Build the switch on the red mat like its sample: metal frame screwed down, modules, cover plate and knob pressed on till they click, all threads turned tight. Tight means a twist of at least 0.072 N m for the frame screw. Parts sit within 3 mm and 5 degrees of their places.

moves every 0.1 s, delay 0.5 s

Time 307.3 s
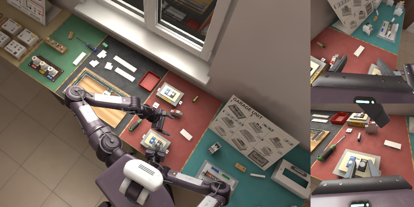C568 R507860329518565574597500476036e575796256 L525837349569571484477500403092e407759361

R527474483499496500500
R541485475499494500500
R547491471499494500500e530488432
R547493471499494500500
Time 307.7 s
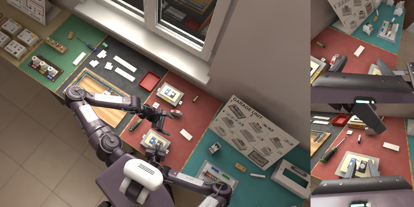C568 R507854329518565574597500476036e576796255 L525837349569571484477500403092e407759361

R547494470499493500500
R547494471498493499500
R548495471498494500500
R548495471499494500500
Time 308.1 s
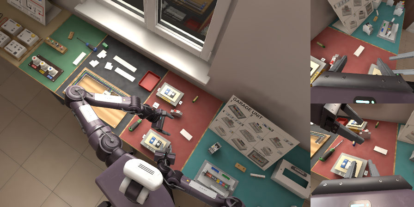C568 R521844322513566574598500483036e588793238 L525837349569571484477500403092e408759361

R548494470499494500500
R548494470498494500500
R547494471498494500500
R546494473499494500500
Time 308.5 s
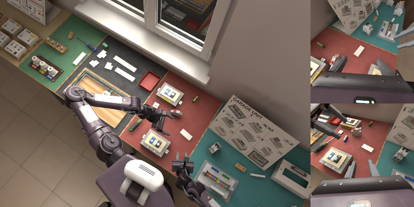C568 R544841307505568573600499494036e596780199 L525837349569571484477500403092e407759361

R541494476499494500500
R534496479499495500500
R524497485499497500500
R515498490499498500500
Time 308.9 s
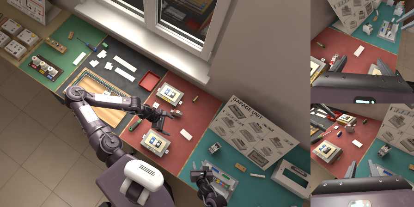C568 R566838295498570571600499504036e589765176 L525837349569571484477500403092e407759361

R507498495
hold
hold
hold
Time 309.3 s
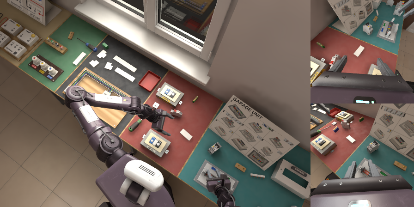C568 R581837285493571570599500511036e583759166 L525837349569571484477500403092e407759361

hold
R499500500
R498500501
hold
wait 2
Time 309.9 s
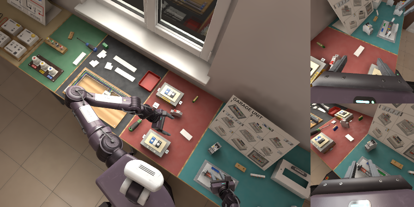C568 R583836284492571570599500512036e582759166 L525837349569571484477500403092e407759361

hold
hold
hold
hold
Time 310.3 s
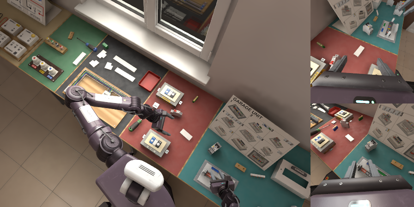C568 R583836285492571570599500512036e583759166 L525837349569571484477500403092e407759361

hold
hold
hold
hold
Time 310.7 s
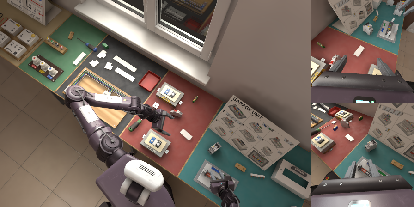C568 R583836285492571570599500512036e583759166 L525837349569571484477500403092e407759361

hold
hold
hold
hold
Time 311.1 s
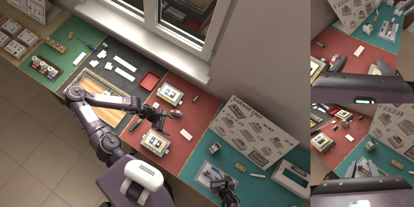C568 R583836285492571570599500512036e583759166 L525837349569571484477500403092e407759361

done
